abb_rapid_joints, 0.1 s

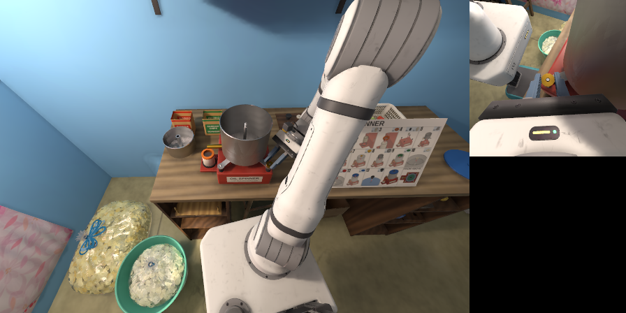R joints 38 21 128 25 74 18, 329 -94 148, -23 68 -69, 95 31 0, 27. Torso joints 505. Base. Camera -5 132 689, 59 -15 -80, -24 -97 0
MoveAbsJ [37.6,20.5,127.5,24.8,74.1,18.1], vmax, fine, tool0;
g_MoveTo 26.5;
Set_torso [505.4];
Set_base [0.0,0.0,0.0];

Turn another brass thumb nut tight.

MoveAbsJ [38.0,20.3,127.9,25.6,73.7,18.5], vmax, fine, tool0;
g_MoveTo 15.3;
